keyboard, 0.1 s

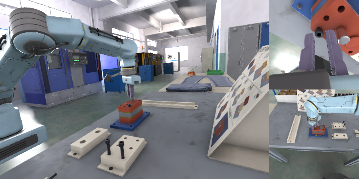R -32 133 625, -1 100 0, 43 0 -90, 17. Camera 237, -1 18 98, 100 8 0

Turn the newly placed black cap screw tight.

> a1 s1 q11
